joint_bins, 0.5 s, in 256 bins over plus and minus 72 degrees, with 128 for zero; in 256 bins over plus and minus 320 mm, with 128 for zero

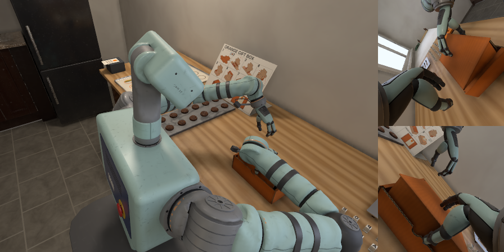R joints 70 41 -67 124 64 -108 116, 456 -35 101, 14 3 -99, 97 18 14, 72, tips 13 -2 105, 17 82 105, 3 82 105. L joints 67 39 -40 81 112 -88 -20, 568 86 136, 16 0 -99, -5 100 -1, 31, tips 13 -18 105, 17 -61 106, 3 -62 106. Torso joints 261. Base. Camera -97 -424 757, 40 69 -61, 86 -50 0

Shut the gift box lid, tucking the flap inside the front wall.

132 128 131 124 148 127 125 255 128 125 128 128 132 127 128 133 128 106 154 142 159 145 131 129 68 128 125 128 128 131 128 128 129 128 128 128 128 128
